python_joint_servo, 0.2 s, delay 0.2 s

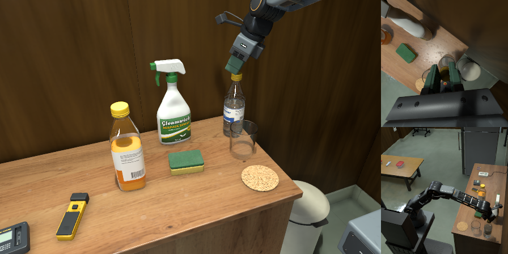R joints 86 38 77 21 48 -52, 155 -588 234, 29 -28 -92, -71 -71 -1, 21. Torso joints 531. Camera 546 108 550, -28 -78 -55, -94 35 -2
arm.servo_j([1.494, 0.669, 1.351, 0.365, 0.844, -0.913])
arm.gripper.move(0.021)
torso.move(0.531)

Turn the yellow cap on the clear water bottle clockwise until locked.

arm.servo_j([1.440, 0.670, 1.426, 0.119, 0.675, -0.240])
torso.move(0.530)
